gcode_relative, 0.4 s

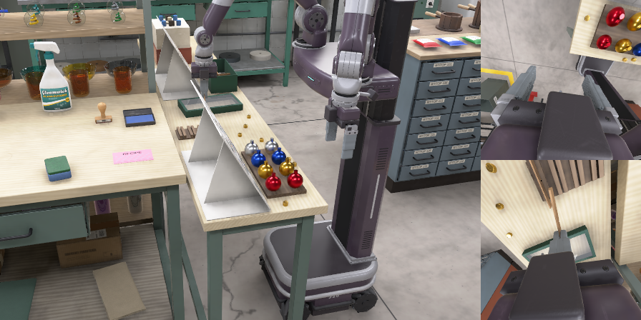R 473 -194 116, 0 1 -100, 99 -14 0, 1. L 239 499 225, 0 0 -100, 0 -100 0, 94. Base. Camera 808 1577 841, -23 -84 -49, -97 25 2

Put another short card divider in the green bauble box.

T1 G91 G1 X-31.7 Y-88.0 Z3.9 A-0.3 B0.1 C-11.2 S0.3
T2 G91 G1 X-0.1 Y-0.4 Z0.2
